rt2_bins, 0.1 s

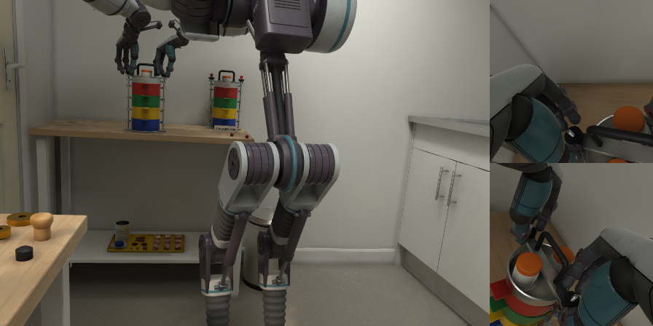R 681 222 1036, 0 10 -99, 87 49 5, 29, tips 21 33 153, 33 82 155, 8 83 154. L 701 370 1037, 8 -4 -100, -86 -50 -5, 30, tips 22 -33 153, 34 -83 155, 9 -83 154. Base. Camera -1094 407 1023, 93 -30 -20, -29 -95 7

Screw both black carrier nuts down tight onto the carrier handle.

0 128 128 128 128 128 128 199 128 130 128 128 125 128 128 127 129 128 127 128 128 128 128 199 128 126 128 128 130 128 128 130 128 128 128 128
